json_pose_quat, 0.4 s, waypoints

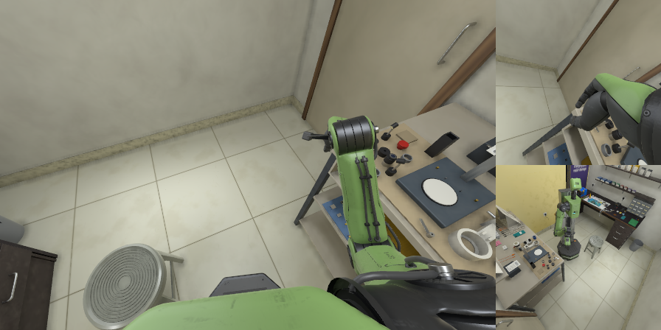R 503 -296 108, 14 -12 -98, 89 -43 17, 10, tips 15 29 124, 15 65 125, 6 43 74, -10 40 66. Base. Camera 122 -8 574, 57 -6 -82, -11 -99 0
{"arm": {"position": [0.503, -0.296, 0.108], "rotation": [0.085, 0.846, 0.526, 0.027], "gripper": 0.010, "thumb": [0.015, 0.029, 0.124], "index": [0.015, 0.065, 0.125], "middle": [0.006, 0.043, 0.074], "ring": [-0.010, 0.040, 0.066]}, "base": [0.000, 0.000, 0.000]}

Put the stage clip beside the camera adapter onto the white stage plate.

{"arm": {"position": [0.532, -0.437, 0.060], "rotation": [0.034, 0.926, 0.366, -0.081], "index": [0.015, 0.064, 0.125], "middle": [0.006, 0.044, 0.074], "ring": [-0.010, 0.040, 0.065]}}
